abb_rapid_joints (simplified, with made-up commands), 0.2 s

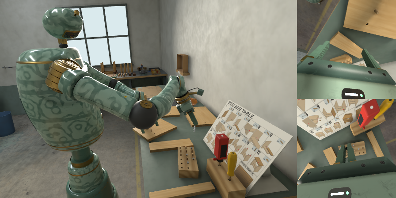R joints 61 42 -61 94 79 -110 -74, 556 -290 1065, 37 -20 -91, -47 -88 1, 8. L joints 55 22 -83 95 70 -73 20, 424 -6 927, 19 -35 -92, 95 28 9, 102. Torso joints 462. Base. Camera 116 -896 1443, 31 89 -32, 93 -35 -7
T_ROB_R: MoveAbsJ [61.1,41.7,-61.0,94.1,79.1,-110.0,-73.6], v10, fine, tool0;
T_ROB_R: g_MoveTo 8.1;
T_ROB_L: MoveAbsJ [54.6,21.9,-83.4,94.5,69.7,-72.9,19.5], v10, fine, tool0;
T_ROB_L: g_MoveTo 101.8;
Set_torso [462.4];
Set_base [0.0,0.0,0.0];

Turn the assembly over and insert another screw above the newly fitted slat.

T_ROB_R: MoveAbsJ [61.1,41.8,-61.0,94.2,79.1,-110.0,-73.6], v10, fine, tool0;
T_ROB_R: g_MoveTo 0.0;
T_ROB_L: MoveAbsJ [55.7,15.4,-83.3,88.5,69.2,-77.2,36.6], v150, fine, tool0;
Set_base [0.1,0.1,0.0];
